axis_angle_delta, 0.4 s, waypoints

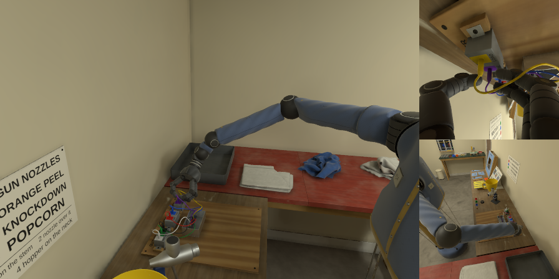R 955 -347 63, 26 69 -67, -93 36 1, 22, tips 0 -24 159, 15 20 160, -15 19 160. Base. Camera 512 789 842, 23 -91 -36, -97 -25 1

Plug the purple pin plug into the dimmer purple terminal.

position: -1.5 -1.9 5.0; rotation: -0.26 0.22 -0.94 2.0; gripper: 4.9; thumb: 0.0 -1.2 0.0; index: 0.0 1.4 0.0; middle: 0.0 1.5 0.0
base: 0.0 0.0 0.0
